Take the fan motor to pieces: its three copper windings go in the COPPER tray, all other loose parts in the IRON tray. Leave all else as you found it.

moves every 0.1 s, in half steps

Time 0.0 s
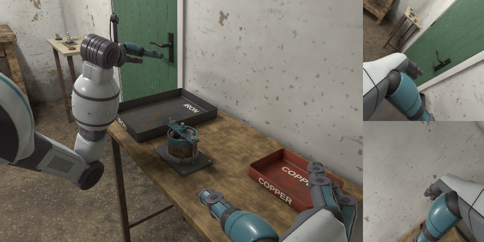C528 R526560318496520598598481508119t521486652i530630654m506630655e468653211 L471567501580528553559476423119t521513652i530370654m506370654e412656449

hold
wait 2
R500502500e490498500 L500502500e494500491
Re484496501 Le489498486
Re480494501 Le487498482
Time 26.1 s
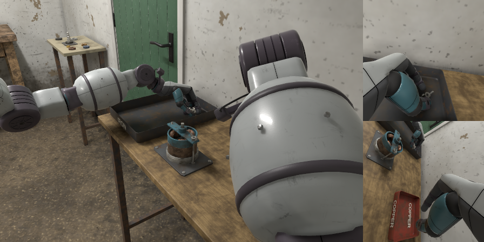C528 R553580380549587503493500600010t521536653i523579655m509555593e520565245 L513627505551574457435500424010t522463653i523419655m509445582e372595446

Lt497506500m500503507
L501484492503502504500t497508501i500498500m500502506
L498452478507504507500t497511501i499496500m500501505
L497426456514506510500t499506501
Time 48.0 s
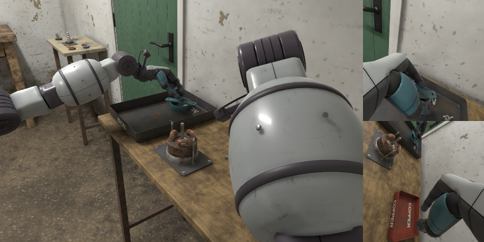C528 R553580380550587504493500600010t521536653i523579655m509555593e520565245 L497609516569569478470500405021t521471653i523414654m508446592e356598444

L503458396496506490500m500499501
L503464396496506490500
L503470394494506491500
L503472394494506491500e477524461
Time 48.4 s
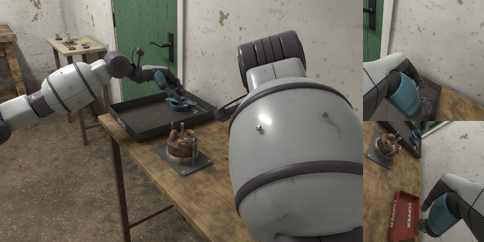C528 R553580380550587504493500600010t521536653i523579655m509555593e520565245 L498601494572564474466500406021t521471653i523414654m509446593e351604435

L500474392496506490500
L502476392496506490500
L502478392494508491500
L502480392495508493500
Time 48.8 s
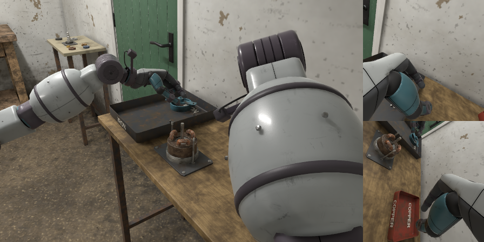C528 R553580380550587504493500600010t521536653i523579655m509555593e520565245 L498596471575558469462500407021t521471653i523414654m509446593e348609425

L502482392497506492500
L502484392496506490500
L502486392496506490500
L503494398496506490500
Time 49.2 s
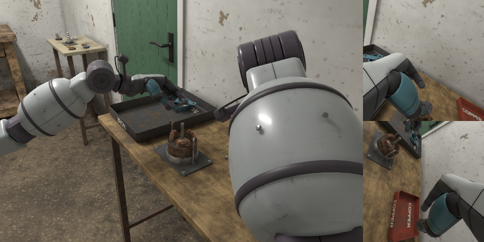C528 R553579380550587503493500600010t521536653i523579655m509555593e520565245 L499593449577553465459500409021t521471653i523414654m509446593e347615413

L503504410497506492500
L502508439497504494500e488512463
L501504471
hold
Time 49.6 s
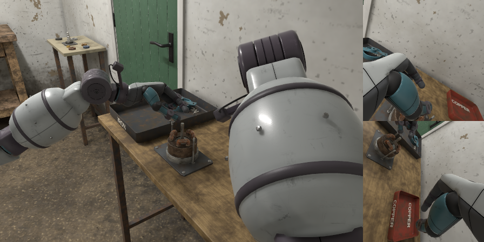C528 R553579379550587504493500600010t521536653i523579655m509555593e520565245 L500594438578550463457500410021t521471653i523414654m509446593e345618404

hold
hold
Lt500501501i500497501m500500501
Lt500510502i500487503m499499514
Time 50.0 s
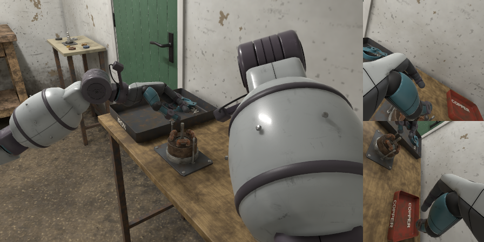C528 R553579380550586504493500600010t521536653i523579655m509555593e520565245 L500594438578550463457500410023t521472654i523411655m509446594e345618404

Lt500525502i504475502m498484540
Lt500535499i508466499m498450555
Lt500531497m500436543
Li507484497m502445518
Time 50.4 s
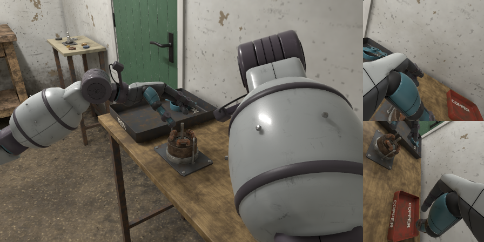C528 R553580380550586504493500600010t521536653i523579655m509555593e520565245 L500594438578550463457500410107t521510653i530375655m507390655e345618404

Lm502470502
hold
hold
hold
hold
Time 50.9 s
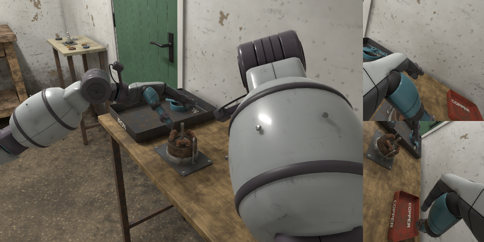C528 R553579380550586504493500600010t521536653i523579655m509555593e520565245 L500594438578550463457500410119t521513652i533372654m508370655e345618404

L500504500t500492502i500503501m501503500
L500506500t500488502i500507501m501506500
L500508500t500487501i500510500m500509500
L500506500t500489500i500509499m500510500
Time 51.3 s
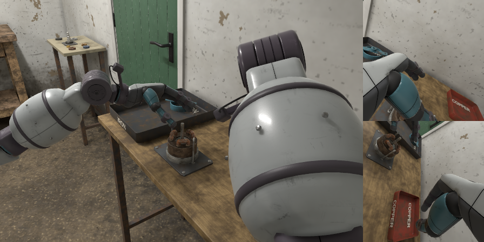C528 R553579380550586504493500600010t521536653i523579655m509555593e520565245 L500595438578550463457500410099t521500654i533382655m509378655e345618404

L500506500t500491499i500508499m500510500
L500506500t500491500i500509500m500511500
L500508500t500490500i501510500m500511500
L500508500t500489500i501510500m500511500
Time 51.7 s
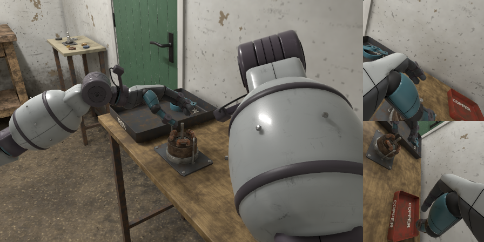C528 R553579380550586504493500600010t521536653i523579655m509555593e520565245 L500597438578550463457500410074t521488653i534394655m509392655e344618403

L500508500t500490500i500510500m500510500
L500506500t500491500i500510500m500510500
L500506500t500492500i500511500m500511500
L500506500t500492500i500511500m500511500
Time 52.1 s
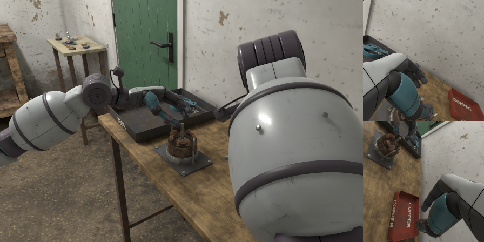C528 R553579380550586504493500600010t521536653i523579655m509555593e520565245 L500598438578550463457500410049t521477653i534407655m509406655e344618403

L500508498t500491500i500511500m500511500
L500506498t500491500i500511500m500510500
L500506500t500490500i500511500m500510500
L500506500t500491500i500505500m500506500
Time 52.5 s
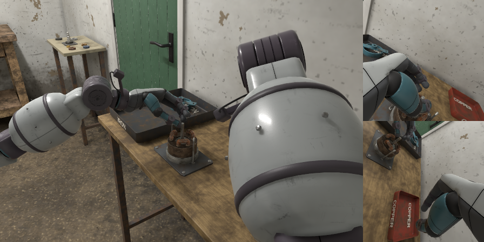C528 R553579380550586504493500600010t521536653i523579655m509555593e520565245 L500599438578550463457500410024t521465654i534421655m509419655e343618402

L500508500t500496500i500504500m500506500
L500508500i500501500m500501500
L500508500t500496499i499504499m500503499
L500506500t500498500i500501500m500501500
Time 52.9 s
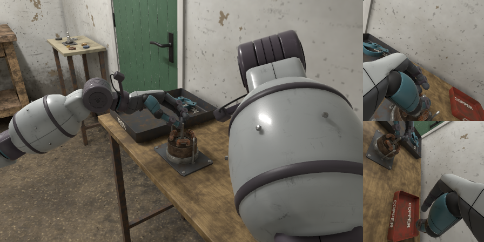C528 R553579380550586504493500600010t521536653i523579655m509555593e520565245 L500601438578550463457500410016t521461653i533424654m509423654e343618402

L500506500t500495499i500502500m500503499
L500506500t500501500i500499500m500501500
L500508500t500501500m500499500
L502508500i500499500m500499500
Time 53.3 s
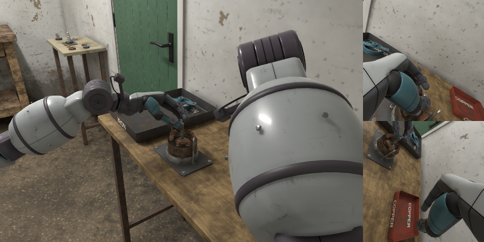C528 R553579380550586504493500600010t521536653i523579655m509555593e520565245 L500602438578550463457500410016t521460653i533424654m509424654e343618401

L502508500
L500506500
L500506500
L500506500
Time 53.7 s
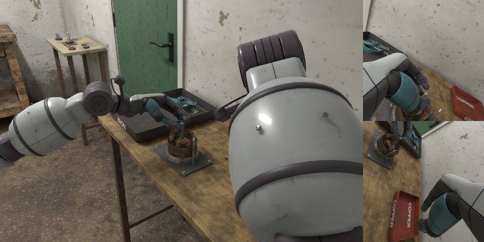C528 R553579380550586504493500600010t521536653i523579655m509555593e520565245 L500604438578550463457500410016t521460653i534424654m509424654e342618401

L500506498
L500506498
L500506500
L500506500
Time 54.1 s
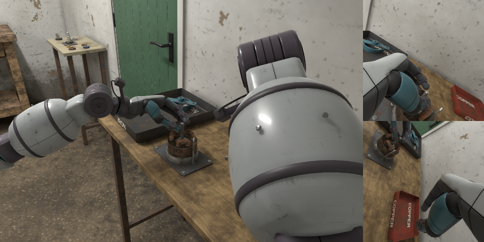C528 R553579380550586504493500600010t521536653i523579655m509555593e520565245 L500605437578550463457500410016t521460653i534424654m509424654e342619400

L500508500
hold
L500504500
hold
Lt500497500i500503500m500503500
